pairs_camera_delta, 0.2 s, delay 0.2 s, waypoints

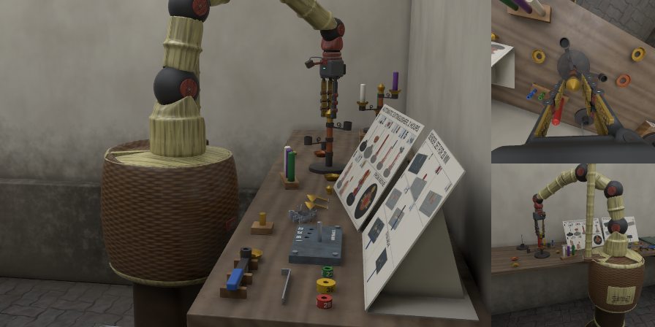R 293 -179 2121, 0 98 21, -29 -20 94, 38. Camera 499, -1 -98 -22

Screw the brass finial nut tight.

position x=-1 y=-1 z=+0 rotation rx=-0.2 ry=-48.5 rz=-10.6
